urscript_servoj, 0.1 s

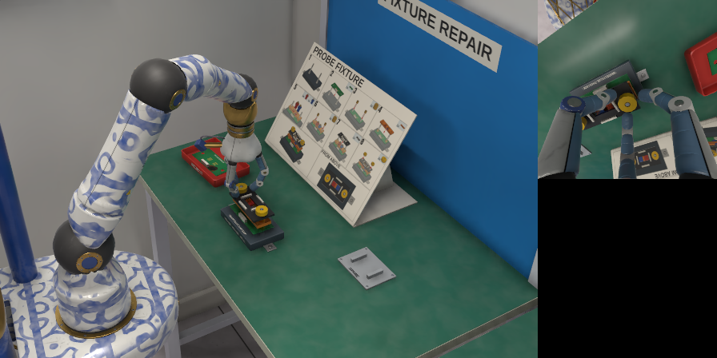R joints 0 26 36 104 -17 56 2, 447 211 91, -1 0 -100, 75 66 -1, 37, tips 0 -26 147, 23 13 146, -23 13 147. Torso joints 498. Base. Camera -8 -1093 1131, 30 75 -60, 93 -37 0
servoj([0.0006, 0.4519, 0.6241, 1.8223, -0.3030, 0.9724, 0.0322])
rq_move(188)
set_thumb([0.000, -0.026, 0.147])
set_index([0.023, 0.013, 0.146])
set_middle([-0.023, 0.013, 0.147])
set_torso([0.498])
set_base([0.000, 0.000, 0.0000])

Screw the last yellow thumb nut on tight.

servoj([0.0693, 0.4821, 0.7217, 1.8180, -0.3680, 0.9919, -0.3938])
rq_move(189)
set_index([0.023, 0.014, 0.146])
